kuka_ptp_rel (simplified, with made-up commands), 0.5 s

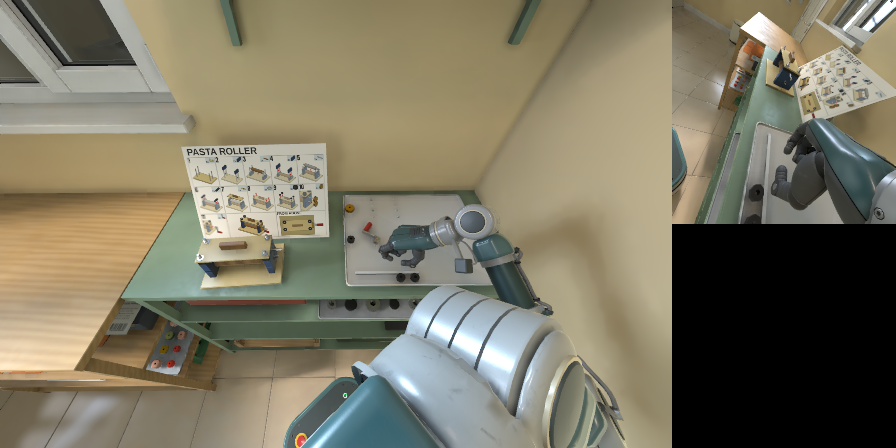R joints -39 27 57 127 85 -87 -46, 246 -368 94, 5 10 -99, 84 54 9, 9, tips 18 30 107, 18 64 108, 6 44 74, -10 40 66, -22 39 60. Torso joints 723. Base. Head -39 50. Camera 109 -53 620, 50 -40 -77, -63 -78 0

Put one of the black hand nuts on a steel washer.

PTP_REL {A1 -5.22, A2 0.59, A3 6.31, A4 1.50, A5 -1.79, A6 0.62, A7 3.10}
